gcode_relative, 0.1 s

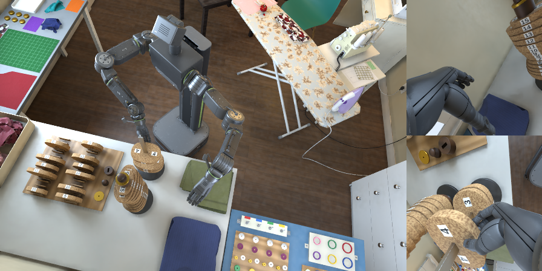R 494 219 261, 42 90 -7, 2 -8 -100, 17, tips 13 23 105, 19 53 105, 3 53 105, -11 53 103, -23 50 91. L 504 629 449, 21 1 -98, -98 -5 -21, 81, tips 13 10 103, 18 -89 104, 3 -90 105, -11 -90 102, -24 -88 86. Base. Camera 718 755 1569, -35 -24 -90, -70 71 8

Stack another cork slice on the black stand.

T1 G91 G1 X-0.5 Y-0.1 Z-9.5 A0.0 B0.0 C0.0 S2.3
